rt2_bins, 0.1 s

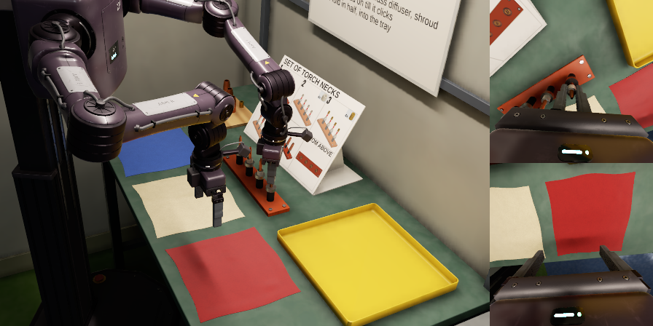R 400 -244 161, 0 0 -100, 49 -87 0, 110. L 545 2 92, 0 0 -100, -11 -99 0, 16. Base. Camera 550 -1287 970, -5 84 -54, 100 8 3

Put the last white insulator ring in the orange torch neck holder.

0 128 128 128 128 128 128 0 128 128 126 128 128 128 223 128 128 128
